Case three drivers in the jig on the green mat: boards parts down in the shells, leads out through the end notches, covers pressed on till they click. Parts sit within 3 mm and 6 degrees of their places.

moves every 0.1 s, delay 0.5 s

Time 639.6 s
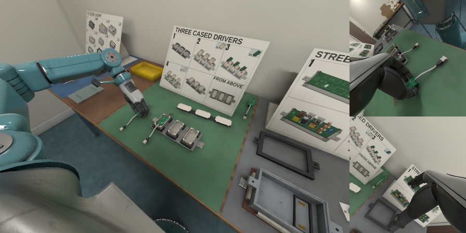C548 R581524297500600500556500583096t515488623i521606624m504606625e606500219 L463602344503600497421504561024t515473625i521435625m504434626e396547312

L528466482500499500500i500503499m500501500
L539479476499498500500
L545491473499498500500
L547498472499498500500e519502516
L547500471499498500500
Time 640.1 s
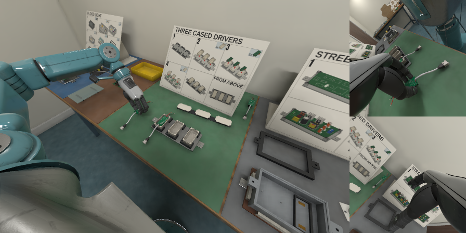C548 R581524297500600500556500583096t515488623i521606624m504606625e606500219 L464595343503600498420504560021t515472624i521437626m504436625e396546312

L545503472500498500500
L540507475500498500500
L529512482
L518515488499499499500
L509510494
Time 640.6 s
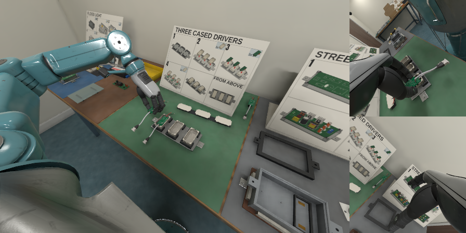C548 R581524297500600500556500583096t515488623i521606624m504606625e606500219 L484586331502600497419503558021t515472624i521437625m504436625e403547318

hold
hold
hold
L500506500500499501500
L500512500
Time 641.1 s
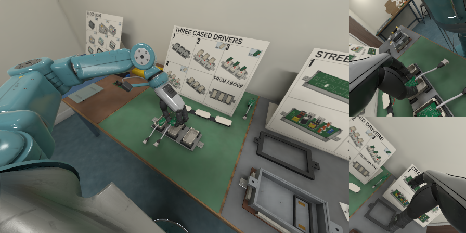C548 R581524297500600500556500583096t515488623i521606624m504606625e606500219 L502590320502600497417503556021t515472624i521437625m504436625e413550325

L500513500500499501500
L500510500500499501500
L500506500500499501500
hold
hold
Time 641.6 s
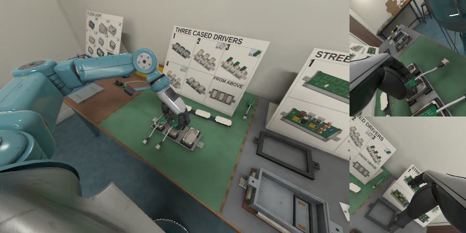C548 R581524297500600500556500583096t515488623i521606624m504606625e606500219 L502593319501600496416503555021t515472624i521437625m504436625e414551325

hold
Lt500498500i500501500
Lt499500500i500501500m500501500
Lt500501500i500499500m500499500
Lt500501500i500498500m500498500
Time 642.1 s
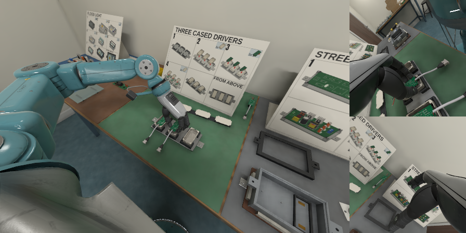C548 R581524297500600500556500583096t515488623i521606624m504606625e606500219 L502596319500600496416502554020t515472625i521437625m504436625e414552325

Lt500502500i500497500m500497500
Lt500503500i500496500m500496500
Lt501506499i500493500m500491500
Lt501505500m500490501
Lt500502500m500491501
Li500498500m500498500
